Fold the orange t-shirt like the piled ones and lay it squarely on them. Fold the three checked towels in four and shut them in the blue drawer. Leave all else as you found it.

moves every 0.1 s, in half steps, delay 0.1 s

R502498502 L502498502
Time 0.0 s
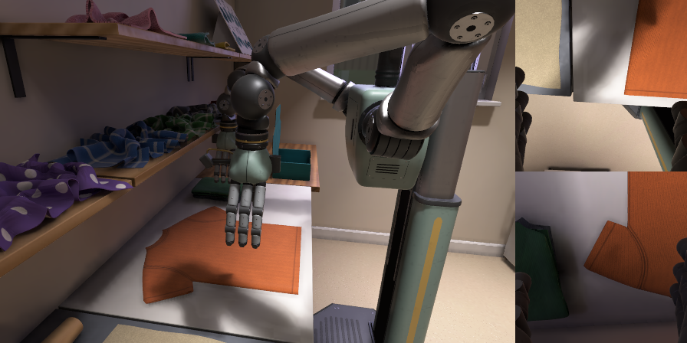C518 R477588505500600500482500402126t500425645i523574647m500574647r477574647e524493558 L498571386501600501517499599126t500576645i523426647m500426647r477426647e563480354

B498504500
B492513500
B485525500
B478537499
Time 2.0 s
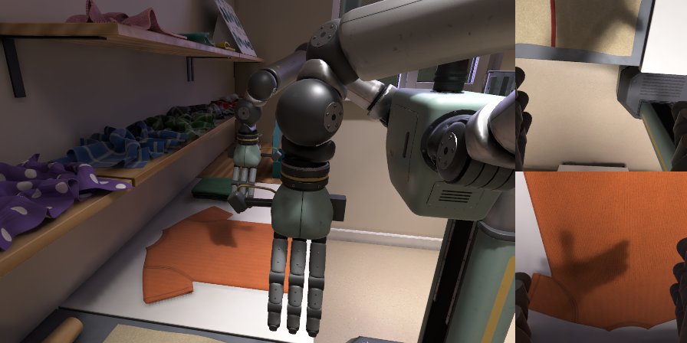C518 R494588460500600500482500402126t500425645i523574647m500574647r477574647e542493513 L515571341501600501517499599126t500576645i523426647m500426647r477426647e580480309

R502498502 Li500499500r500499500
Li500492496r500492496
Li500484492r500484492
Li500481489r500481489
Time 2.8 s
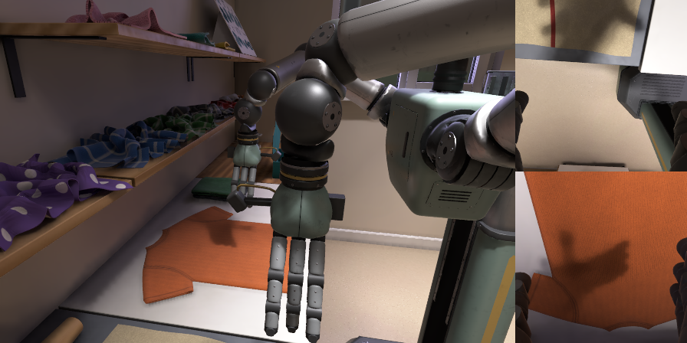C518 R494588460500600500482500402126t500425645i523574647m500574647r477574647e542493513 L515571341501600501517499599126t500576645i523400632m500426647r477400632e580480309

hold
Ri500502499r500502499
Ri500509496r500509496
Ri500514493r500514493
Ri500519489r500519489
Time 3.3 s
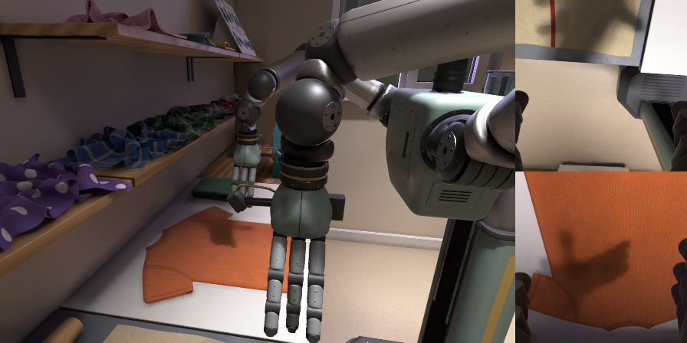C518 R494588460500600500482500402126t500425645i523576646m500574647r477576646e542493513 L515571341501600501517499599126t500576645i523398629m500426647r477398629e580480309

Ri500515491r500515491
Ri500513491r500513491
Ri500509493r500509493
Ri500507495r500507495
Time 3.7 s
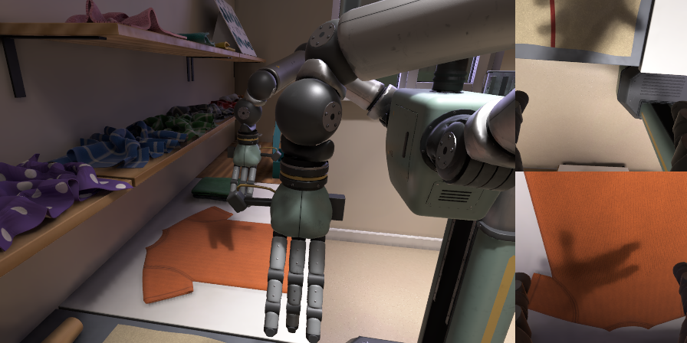C518 R494588460500600500482500402126t500424645i523596634m500574647r477596634e542493513 L515571341501600501517499599126t500576645i523398629m500426647r477398629e580480309

hold
hold
L502498500
Ri500501499r500501499 L503498497500498502500
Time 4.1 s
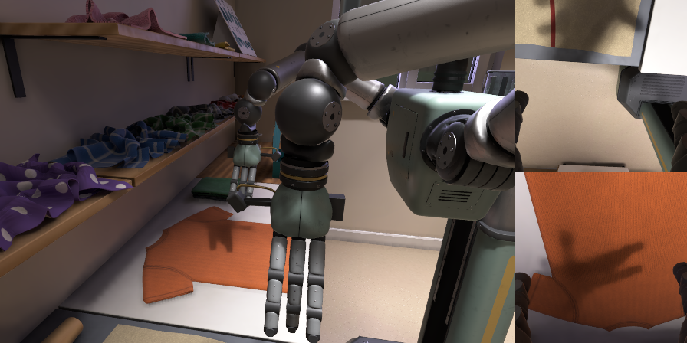C518 R494588460500600500482500402126t500424645i523602630m500574647r477602630e542493513 L515571341501600501517499599126t500576645i523398629m500426647r477398629e580480309

L503500495502496502500
L503502493505494503500
Ri500502498r500502498 L504504489505492503500
L503504487505490505500
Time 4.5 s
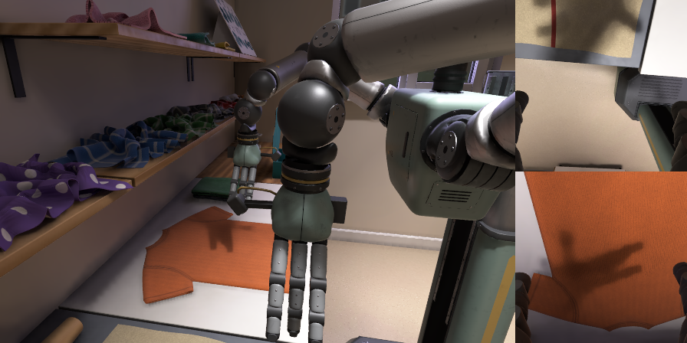C518 R494588460500600500482500402126t500424645i523601631m500574647r477601631e542493513 L515572340500600503514497599126t500576645i523398629m500426647r477398629e581482307

L503506487507490505500
L503508487507490505500
L503512487507488505500
L504514489509488504500
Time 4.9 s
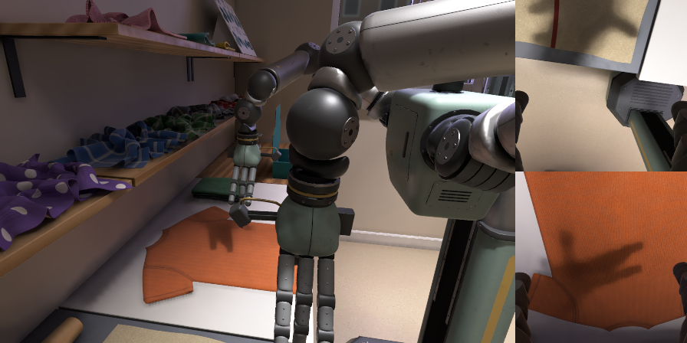C518 R494588460500600500482500402126t500424645i523601631m500574647r477601631e542493513 L515573337496600508507493599126t500576645i523398629m500426647r477398629e586487302

L502518491511488506500
L501520496511488506500e515546474
L500524500513488503500e509552474
L497528505513490503500e507554474
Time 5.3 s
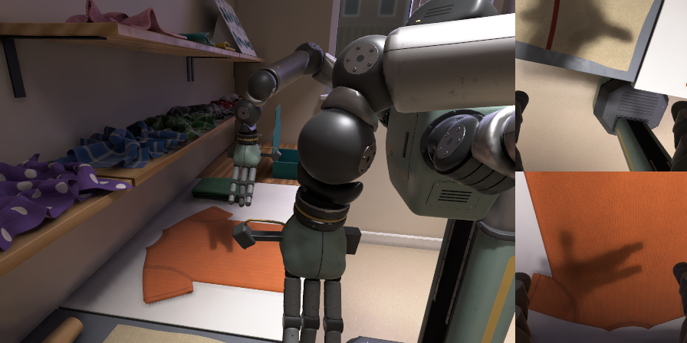C518 R494588460500600500482500402126t500424645i523601631m500574647r477601631e542493513 L515577335491598515499484599126t500576645i523398629m500426647r477398629e590495298

L496528509513490505500e503560477
L493530516513492503500e501562475
L491532524513494503500e491564479
R502500502 L488532531513494503500e484562485
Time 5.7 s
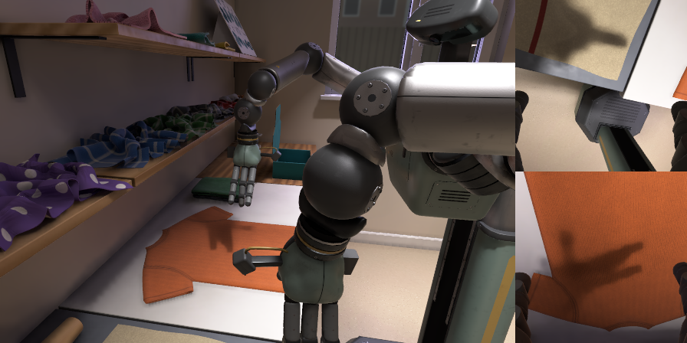C518 R494588460500600500482500402126t500424645i523601631m500574647r477601631e542493513 L513584337487596525492474596126t500576645i523398629m500426647r477398629e592508292

L486530538513496503500e479562488
L485528544513500501500e471564490
L482526549511502502500e466558493
L479524554511502502500e459554499
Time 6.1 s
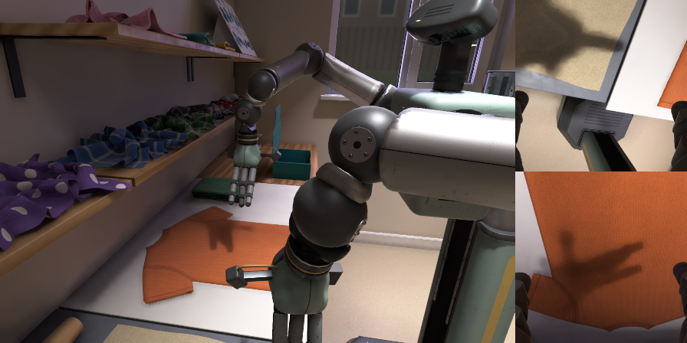C518 R494588460500600500482500402126t500424645i523601631m500574647r477601631e542493513 L510591345485593534490464593126t500576645i523398629m500426647r477398629e588521289

L478520558509504502500e453546502
L480516560505506503500e450536507
L480514560503508503500
L478510560501508504500
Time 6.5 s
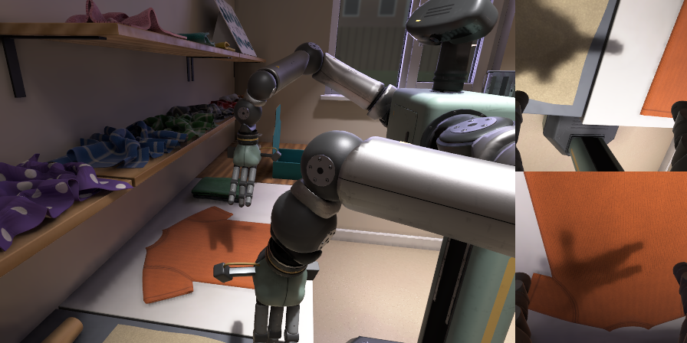C518 R494588460500600500482500402126t500424645i523601631m500574647r477601631e542493513 L504596357485590540494458591126t500576645i523398629m500426647r477398629e579531290

Re497502495 L479504556499508504500e442516517
L481502553495510505500e445508518
Re497502495 L479498552493510508500e441496521
L481498545491510506500e445488522
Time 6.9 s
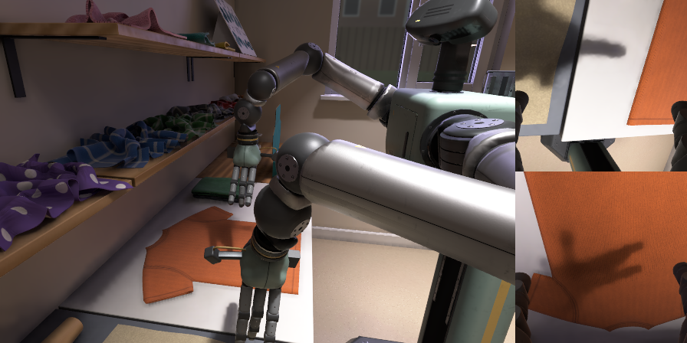C518 R494588460500600500482500402126t500424645i523601631m500574647r477601631e541493513 L499598369485590540501459591126t500576645i523398629m500426647r477398629e567534293

L481494537489508506500e448482526
L482492531489508506500e453478527
L481490527488508509500e455472528
L480488519486506509500e460466525
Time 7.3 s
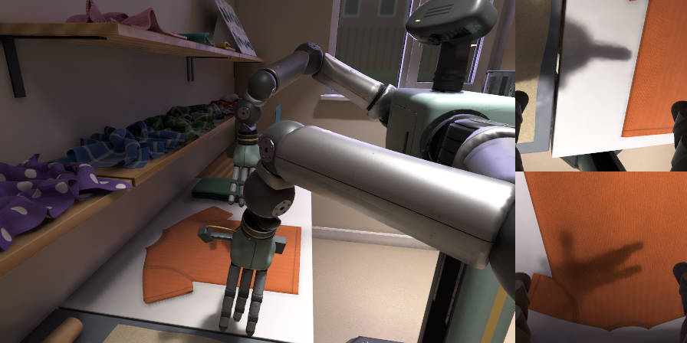C518 R494588460500600500482500402126t500424645i523601631m500574647r477601631e542493513 L494598377483592535509466594126t500576645i523398629m500426647r477398629e556531298

L480486513486506509500e465464526
L481486508486504509500e470466523
L484486503486502509500e476464522
L483484498486502509500e478464523
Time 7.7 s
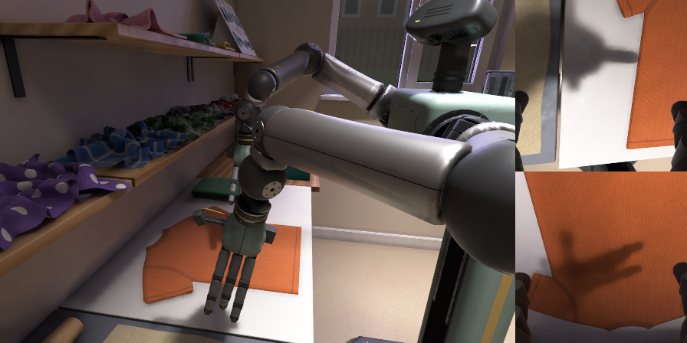C518 R494588460500600500482500402126t500424645i523601630m500574647r477601630e542493513 L489595379479594525515478596126t500576645i523398629m500426647r477398629e548523303

L483482496486502509500e482466520
L484482493486502509500e485468518
L486484493488500509500e489468517
L488484492490500508500e491470516
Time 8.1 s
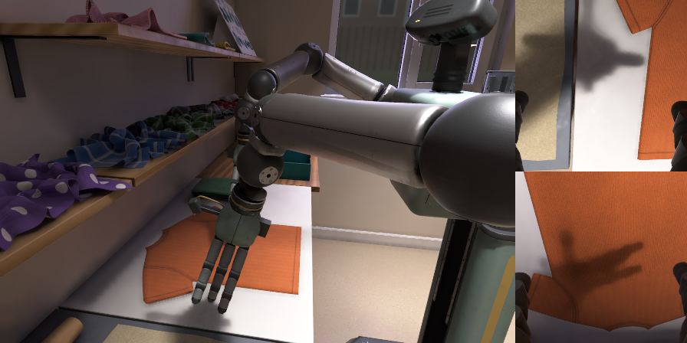C518 R494588460500600500482500402126t500424645i523601630m500574647r477601630e542493513 L485592378473595515518489598126t500576645i523398629m500426647r477398629e545516307

L490484492491500506500e493476514
L492486492491498506500e494478511
L494488493493498504500e494482511
L497490497495500503500e496486509
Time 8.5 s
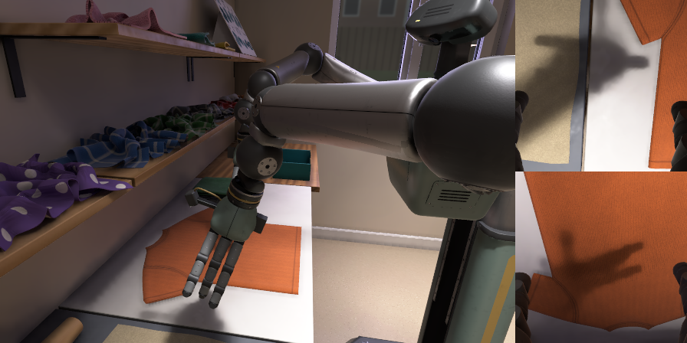C518 R494588460500600500482500402126t500424645i523601630m500574647r477601630e542493513 L482589375468594508517497598126t500576645i523398629m500426647r477398629e544510309

L498494498
hold
hold
hold
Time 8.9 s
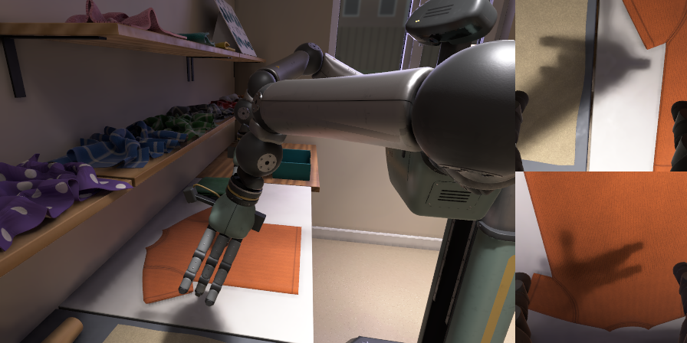C518 R494588460500600500482500402126t500424645i523601630m500574647r477601630e542493513 L481588375466594506517500599126t500576645i523398629m500426647r477398629e544508310

hold
hold
L505496503
hold
L504496501
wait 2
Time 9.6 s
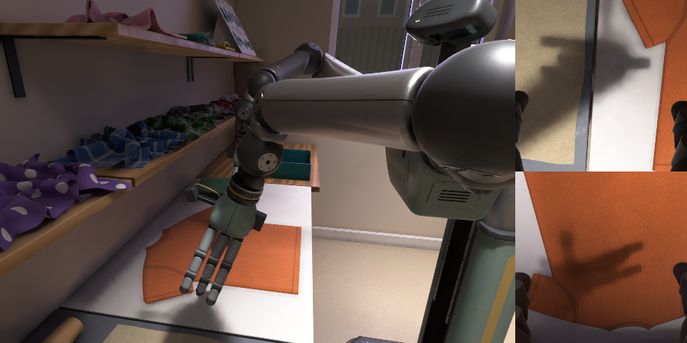C518 R494588460500600500482500402126t500424645i523601630m500574647r477601630e542493513 L482588375466594506517500599126t500576645i523398629m500426647r477398629e544508310

R505500495500498500500t500501500i500501499r500501499 L499500504t500499500m500501500
R510502488500494500500t500504500m500496500 L493504508500500502500t500496500m500504500
R514504481500492500500t500507500m500493500 L490508510501500504500t500493500m500508500
R517506476500490500500t500509500m500490500 L487510513501500506500t500491500m500509500
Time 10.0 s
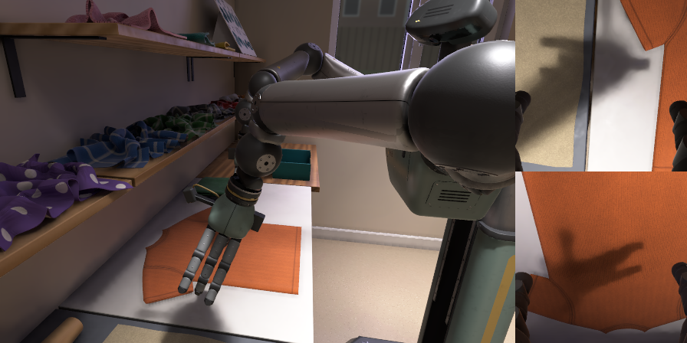C518 R495589458501600500485500401126t500427645i523601631m500571647r477601631e541493512 L481589376466594506517500599126t500573645i523398629m500429647r477398629e543508310

R520508469500488500500t500510500i500502498m500490500 L483510514501500506500t500490500m500510500
R521510467500486500500t500509500m500490500 L481512516501500506500t500491500m500510500
R521512465498486500500t500508499m500490499 L481514516499500506500t500492500m500511500
R521512465498486500500t500506499m500489499 L481514516499500506500t500494500m500511500
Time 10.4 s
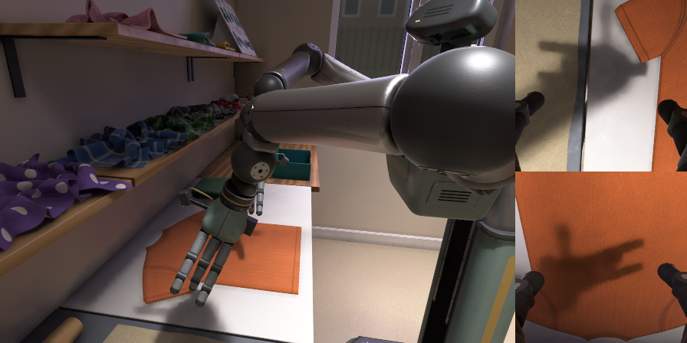C518 R499591451501600500494500400102t500438646i523600631m500558647r477601631e540494509 L476592379462592507517500599102t500562646i523398629m500442647r477398629e540509312

R521512467500486500500t500506500m500489500 L481514516501500506500t500494499m500511500
R522512469500486502500t500507500m500489500r500502498 L481514516501500506500t500493499m500511500
R523512466500486502500t500508500m500489500 L481516516501500506500t500493499m500511500
R521512467500486500500t500509500m500489500 L481514516501500506500t500492500m500511500
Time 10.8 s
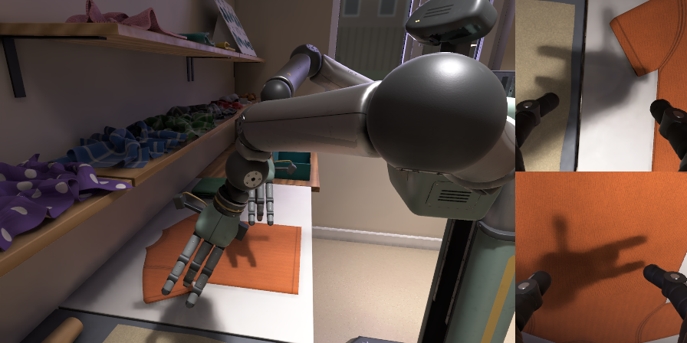C518 R503594443500600500505500400082t500445645i523600631m500545646r477600631e539495504 L471596382458591507517500599081t500554645i523398629m500455647r477398629e537510315

R519514465498486500500t500509500m500489500e494504471 L481514516501500506500t500491500m500512500
R519514467498486500500t500509500m500488500 L481514516501500506500t500491500m500512500
R522512469500486500500t500509500m500490500 L483516516501500506500t500491500m500505500
R521514467500486500500t500508500m500495500 L481514516501500506500t500491500m500505500e483502518
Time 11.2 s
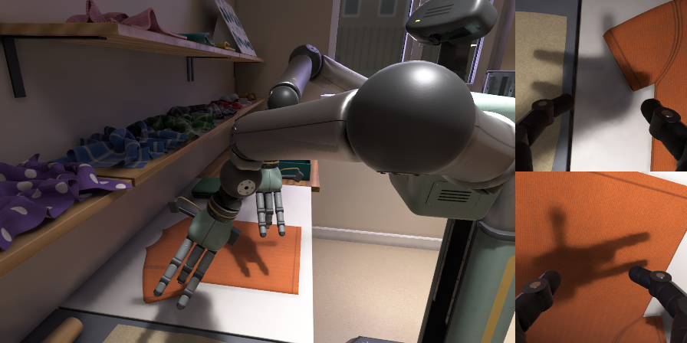C518 R507597436500600500515500401059t500455645i523600631m500531647r477600631e537496498 L466600385455589508517500599058t500545645i523398629m500469647r477398629e533512318

R519514467500486500500t500509500m500497500 L481514516501500506500t500491500m500504500
R519514467500486500500t500510500 L481514516501500506500t500490500
R520516469498486500500t500511499 L481516516501500504500m500501500
R520516469498484500500t500508498i500501499m500487497r500501499 L481516516t500492498i500502502m500514496r500502502
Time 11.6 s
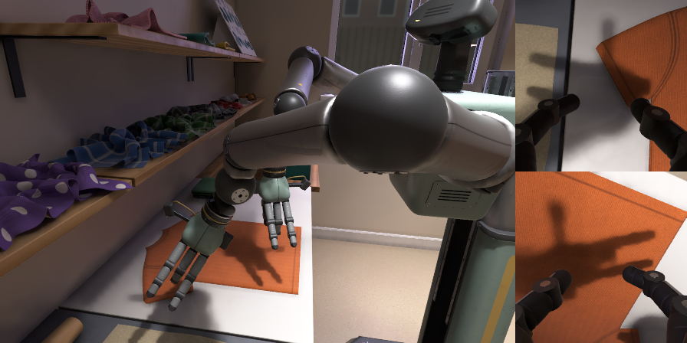C518 R511601428500600500526500403045t500465645i523600631m500527646r477600631e536497492 L461603388452587509517500599044t500535645i523398629m500473647r477398629e530512322

R520516469500484500500t500501500i500502498m500499500r500503498 L482514518t500499500i500499500m500501500r500499500
R519516467500486500500t500502500 L482516518t500497500
R519518467500486500500i500504496 L481516516t500497500
R520518469500486500500 L481516516t500497500m500497500
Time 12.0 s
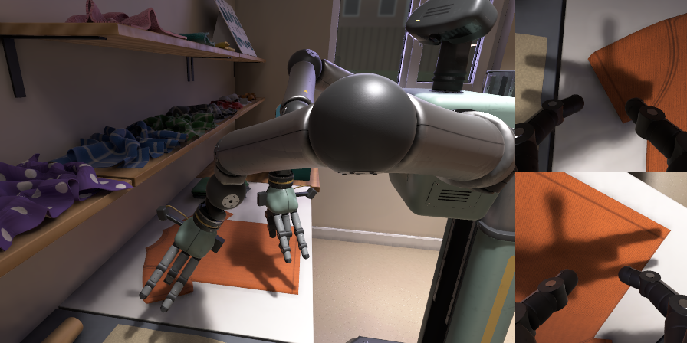C518 R515604421500600500537500407037t500470645i523599632m500524646r477602630e535500486 L457607392451587509517500598037t500531645i523398630m500476647r477398630e526514326

R520520471500486500500t500502500 L481516516
R518518469498484500500i500503498m500501500 L481516516
R518520469498484500500 L481516516
R520520469500486500500 L481516516
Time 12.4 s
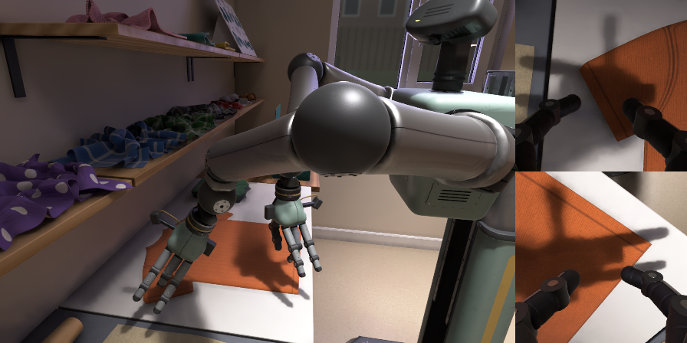C518 R518609414500600500548500412037t500472645i523601631m500526646r477603629e535502479 L452611395451587509517500599037t500529645i523398630m500474646r477398630e522516331

R519518473500488500500e504508464 L483514516
R515516476500488500500 L485512514
R512512481500490502500 L490510510
R510510488498492502500 L494506510
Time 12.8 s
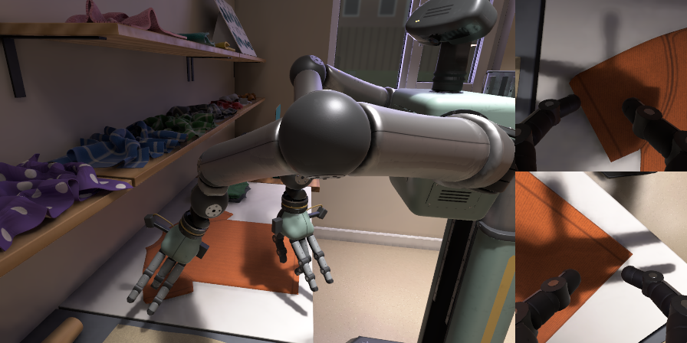C518 R522613408500600500556500417037t500472645i523602629m500526646r477603629e536504472 L448615398451587509517500599037t500529645i523398630m500474646r477398630e519519335

R507504494498496500500 L497500505
L500498502
R502498502
hold
hold
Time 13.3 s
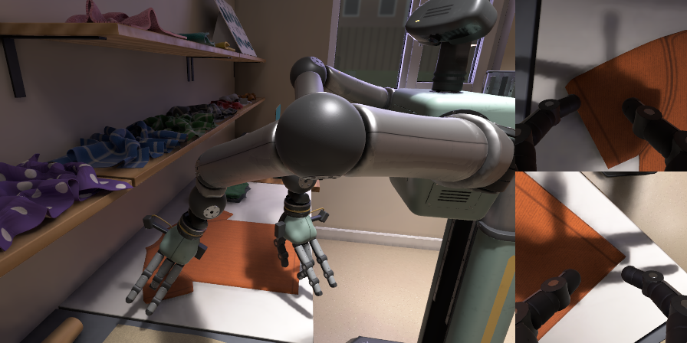C518 R522614406500600500558500418037t500472645i523602629m500526646r477603629e536505470 L447616399451587509517500599037t500529645i523398630m500474646r477398630e518519337

hold
hold
R505496503
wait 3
R500504502 L498502502500500498500
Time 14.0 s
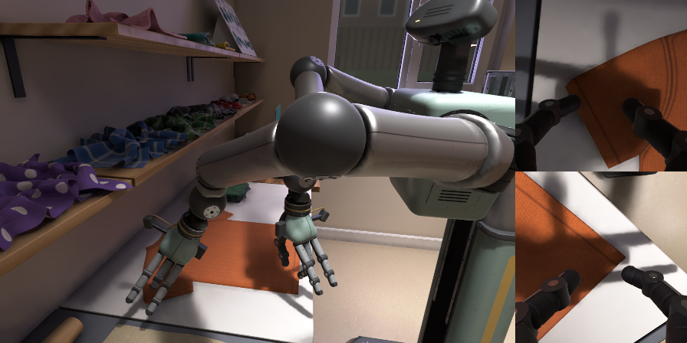C518 R523614406500600500558500418037t500472645i523602629m500526646r477603629e536505471 L447616399451587509517500599037t500529645i523398630m500474646r477398630e518519337

R499512504 L494508501499500496500
R499518504 L492516502498500492500
R497522505 L490520502495500489500
R497526505 L488520503495500489500
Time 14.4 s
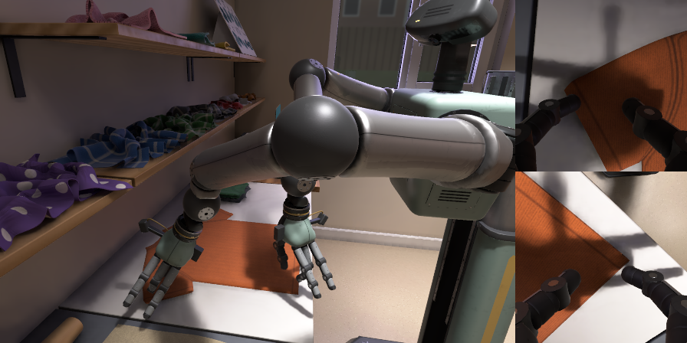C518 R522617407500600500558500418037t500472645i523602629m500526646r477603629e535507470 L445619399455589508517500599037t500529645i523398630m500474646r477398630e517520339

R497526507 L488518503498500490500
R499520504 L492514502498500490500
R500512502e494520501 L497510503498500492500
R500506502
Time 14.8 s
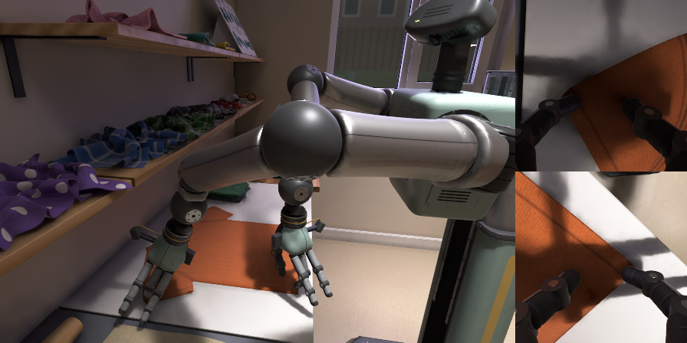C518 R521623408500600500558500418037t500472645i523602629m500526646r477603629e534510470 L443623399462592506517500599037t500529645i523398630m500474646r477398630e515522344

hold
hold
L500498500
hold
L502498502
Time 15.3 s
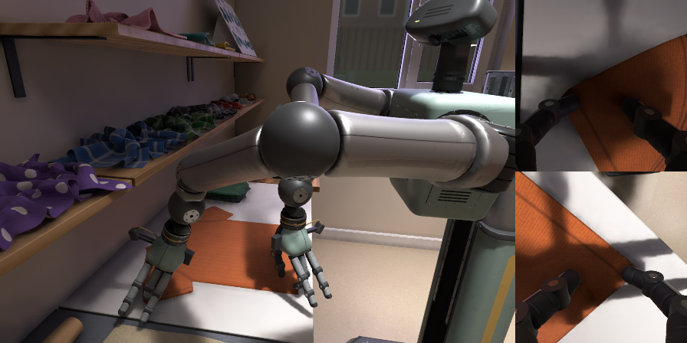C518 R521623408500600500558500418037t500472645i523602629m500526646r477603629e534512470 L442623399463593506517500599037t500529645i523398630m500474646r477398630e514523345

hold
L502498502
R502500502 L502500502
R502502502 L502502502
R502502502 L502502502
R502502502
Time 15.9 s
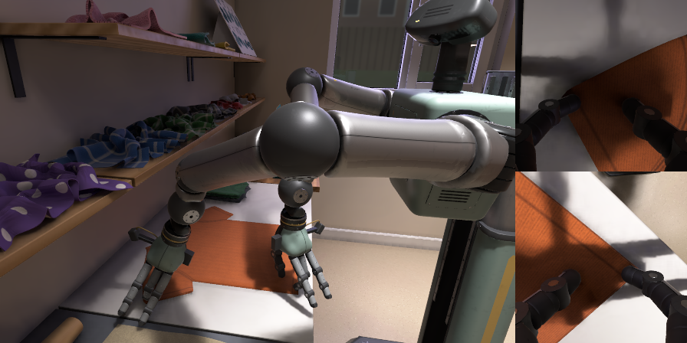C518 R521624408500600500558500418037t500472645i523602629m500526646r477603629e534512470 L442623399463593506517500599037t500528645i523398630m500474646r477398630e514523346

L502504500
Lt500500501
hold
hold
R499502504t500503500m500497500 L503504503t500497500m500503500
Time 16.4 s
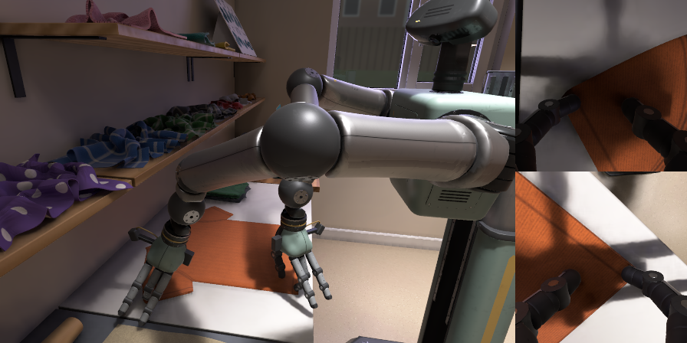C518 R521624408500600500558500418037t500472645i523602629m500526646r477603629e534513470 L442623399463593507517500599037t500528645i523398630m500474646r477398630e514523345

Rt500504500m500495500 L503504505t500495500m500504500
R497500507t500504500 L503504505t500495500m500504500
R497500507t500504500m500495500 L503504505t500495500m500504500
R499500506t500504500m500495500 L503504505t500495500m500504500
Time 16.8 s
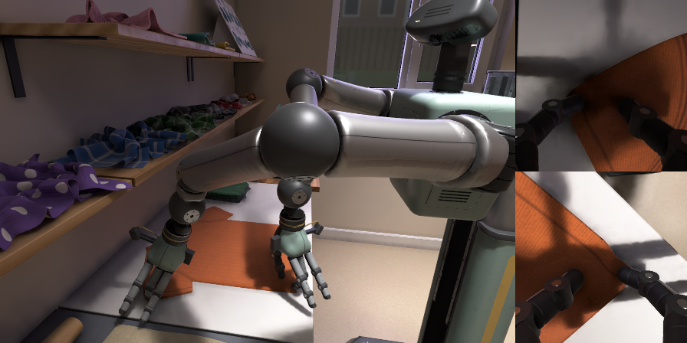C518 R520624409500600500558500418029t500475645i523602629m500522646r477603629e534513471 L442623400463593507517500598029t500524645i523398630m500477646r477398630e514523346

R499500506t500504500 L503504505t500496500m500504500
R499500506t500504500m500496500 L503504503t500496500m500504500
R499500504t500504500m500496500 L503502503t500496500m500504500
R497500505t500504500m500496500 L503502505m500504500
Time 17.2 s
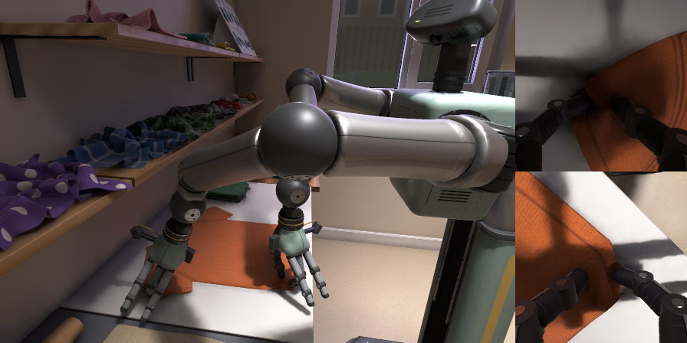C518 R520625410500600500558500418020t500480644i523602629m500517646r477603629e533513472 L443623401463593507517500598020t500519644i523398630m500482646r477398630e514523347

R497498507t500504500m500496500 L503504505t500496500m500504500
R499498506t500504500m500496500 L503502505t500497501m500504501
R499500506t500504500m500496500 L503502505t500497501m500504501
Rm500496500 Lt500497500m500505500e498498509
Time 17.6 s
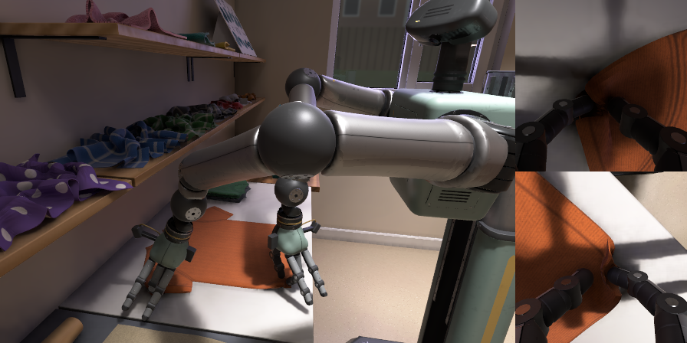C518 R519624411500600500558500418011t500484644i523602629m500513646r477603629e533513473 L443623403463593507517500599011t500515644i523398630m500486647r477398630e513523348

Rt500504500m500496500 Lt500496501m500506500
Rm500496500 Lt500496500m500505500
Rt500504500m500496500 Lt500496500m500505500
Rm500496500 Lt500495500m500506500
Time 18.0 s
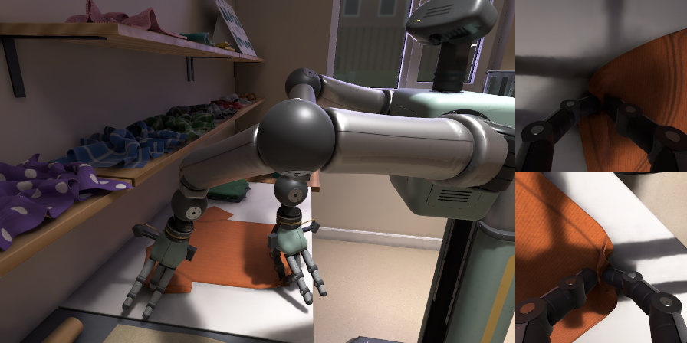C518 R519624411500600500558500418003t500488644i523602629m500508646r477603629e533513473 L443623403463593507517500599002t500511645i523398630m500492647r477398630e513522348

Rt500504500m500496500 Lt500495500m500506500
Rt500504500m500495500 Lt500497500m500507499
Rt500505500m500494500 Lt500486494i500501500m500521489r500501500
Rt500502499m500497499 Lt500474485i500503503m500538474r500503503
Rt500515493i500497502m500478488r500497503 Lt500465476i500506505m500548458r500506505
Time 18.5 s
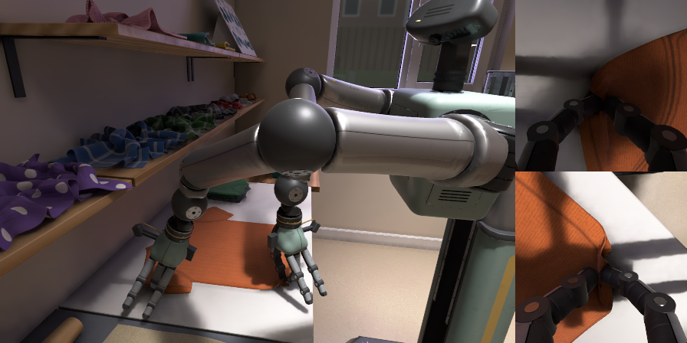C518 R519624411500600500558500418000t500489646i523602629m500506648r477603629e533512473 L443623403463593507517500599000t500511646i523400632m500493648r477400632e513522348

Rt500527484i500494505m500462473r500494505 Li500506505m500548459r500506505
R500498502500502500500t500535477i500494505m500453460r500494505 L504500501500500500500t500466477i500507505r500507505
R501494504500506500500i500494505r500494505 L505492503500500502500
R503490503500510500500i500494505m500454461r500494505 L504482507501500504500i500504503r500504503
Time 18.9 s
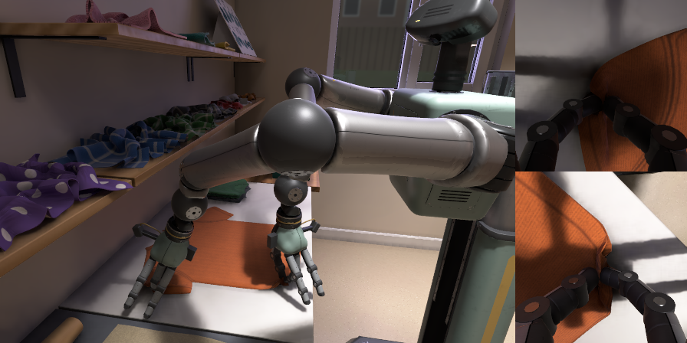C518 R519624411500600500557500418000t500489645i523597634m500505646r477597634e533512473 L443623403463593507517500599000t500510646i523408638m500493648r477408638e513522348

R503484505500512500500i500493505m500455462r500493505 L505474513501500506500t500468479i500505503m500546463r500505503
R504482507500514500500i500493504r500494504 L506470517500500508500t500473484i500506504m500540472r500506504
R504484507500514500500i500494504r500496503 L506470517500500508500t500478489i500505503m500532480r500505503
R503486505500516500500i500493504r500495503 L506470519502500508500t500482491i500504502m500527484r500504502
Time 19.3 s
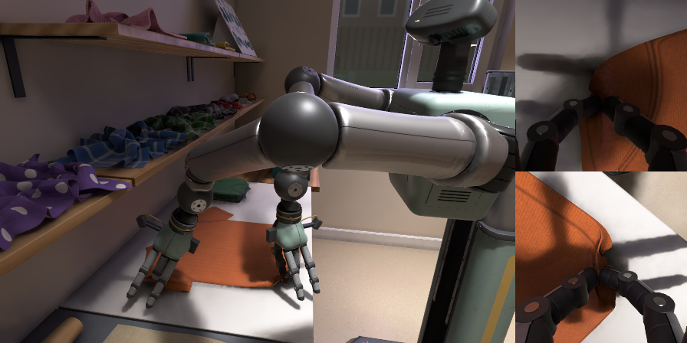C518 R519621412500600500549500413000t500489646i523588640m500505646r477590639e533511475 L444618406458591507517500598000t500510646i523414642m500493648r477414642e514520347

R502488508500518502500i500493504 L506472519502500508500i500501500r500501500
R502490510500518502500i500496502r500498501 L507476521501500506500i500501500r500501500
R504490507498520502500i500497501r500498501 L506478525501500504500i500502501r500502501
R504490507499522504500i500498501r500497501 L506478527501500504500i500503502r500503502
